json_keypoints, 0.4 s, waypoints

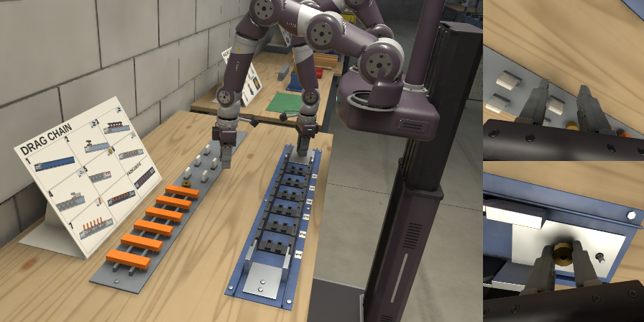R 246 -167 27, 0 0 -100, 39 -92 0, 27. L 466 137 80, 0 0 -100, -38 92 0, 42. Base. Camera 160 1268 656, 20 -88 -44, -97 -25 7
{"right": {"points": [245.7, -167.0, 146.8, 237.0, -145.3, 26.7, 255.4, -188.8, 26.8]}, "left": {"points": [465.5, 136.8, 200.5, 454.0, 165.4, 80.5, 477.5, 108.4, 80.5]}, "base": [0.0, 0.0, 0.000]}

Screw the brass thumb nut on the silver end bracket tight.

{"right": {"points": [245.0, -167.9, 147.9, 232.4, -140.3, 27.8, 259.4, -195.2, 27.9]}, "left": {"points": [465.4, 136.7, 200.6, 453.8, 165.3, 80.6, 477.4, 108.3, 80.6]}}
